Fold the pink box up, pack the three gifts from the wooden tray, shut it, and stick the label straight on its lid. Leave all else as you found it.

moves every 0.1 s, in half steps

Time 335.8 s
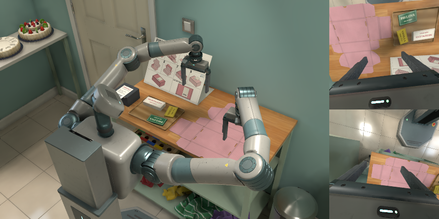C540 R566777512500600500417500555128e557722428 L526777620500600500417500555128e441725617

R496498499 L496498499
R496494499 L496494499
R496486499e501488503 L496486499e505492498
R498472499e501474503 L496472499e505478498
R498456499e503458503 L496456499e505462498
R497442501e500446504 L496444500e506450496
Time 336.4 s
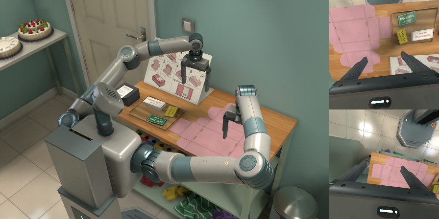C540 R566773512500600500417500555128e557719428 L526774620500600500417500555128e442722617

R496432500e499438504 L497434501e507444494
R496430499e499436504 L498430499e507442492
R496434499e501438503 L498434499e507442494
R498434499e501438503 L496434499e506442496
R498436499e501438503 L496436499e506442496
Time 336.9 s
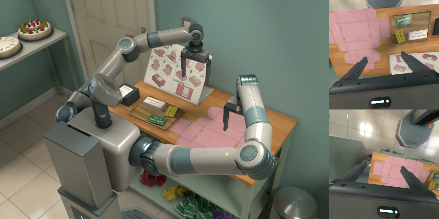C540 R566761512500600500417500555128e557707428 L526762620500600500417500555128e442710616

R498438499e503440503 L496440499e505444498
R496436499e501438503 L496436499e505444498
R496436499e503438503 L496438499e505444498
R496436499e503438503 L496438499e505442498
R496436499e503438503 L496438500e505442498
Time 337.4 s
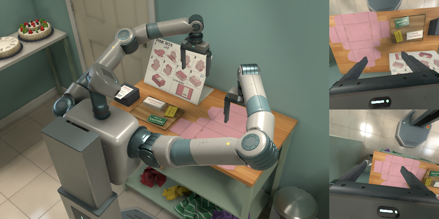C540 R566749512500600500417500555128e557695428 L526750620500600500417500555128e442699617

R497438501e503438503 L496438500e505442498
R497438501e501438503 L496436500e506442496
R497438501e501440503 L496438499e506444496
R496440499e501442503 L498440499e506446496
R496446499e504446501 L496446499e505448498
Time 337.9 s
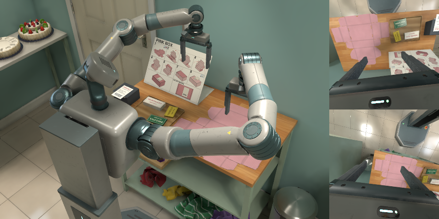C540 R566739512500600500417500555128e557683428 L526740620500600500417500555128e442687617

R496456499e506454502 L496458499e504456501
Re506468502 L496472499e504470501
hold
hold
hold
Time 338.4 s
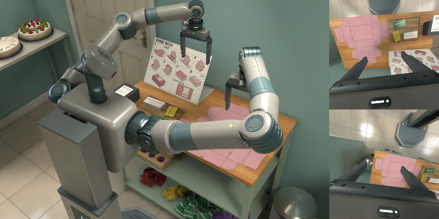C540 R566733512500600500417500555128e558677428 L526733620500600500417500555128e441681617

hold
hold
B498496499
B492487497
B484475495
B477464493
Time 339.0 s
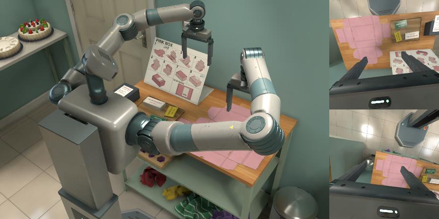C540 R568732507500600499417500556128e559678422 L528734616500600499417501556128e445680612

B471454490
B467448489
B465445488
B465445488
B467447488
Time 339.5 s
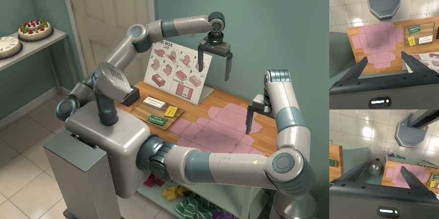C540 R581733471499600500419499559128e568677388 L546733581500600500420500559128e461680582

B470452490
B475460492
R495496503 B481470493
B488482495
hold
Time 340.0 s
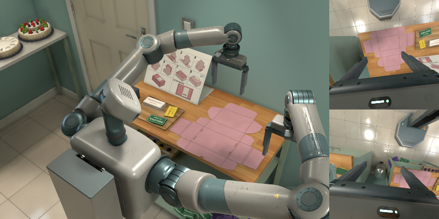C540 R589732446499600500421499562128e574676364 L557733556500600500421499562128e472681561

hold
hold
hold
hold
hold
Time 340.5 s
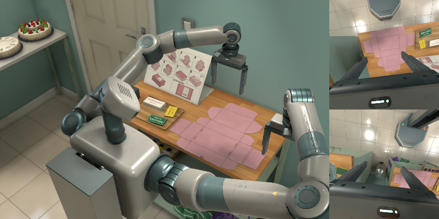C540 R589732447500600500421500562128e574677364 L557733558500600500421500561128e473681561

hold
hold
hold
hold
hold
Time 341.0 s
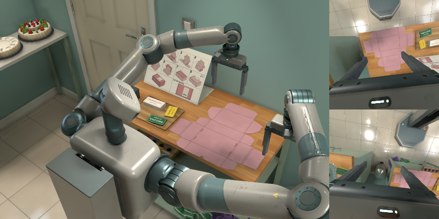C540 R589732447500600500421500562128e574677364 L557733558500600500421500562128e473681561

hold
E504500
L496498501 E522498
E553496
E589494
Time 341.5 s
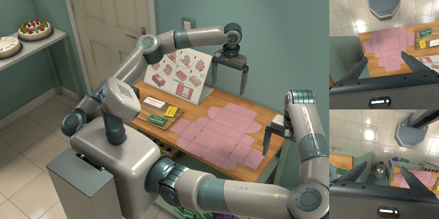C540 R589732446500600500421500562128e574677363 L557733557500600500421500562128e473681561

E618492
E634491
E632491
E614492
E581494
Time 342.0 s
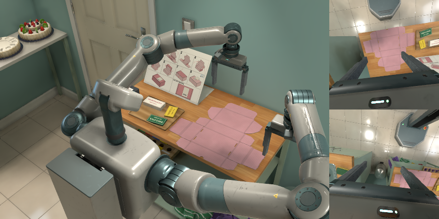C540 R589732446500600500421500562128e574677363 L557733557500600500421500562128e473681561

hold
hold
hold
hold
hold
hold
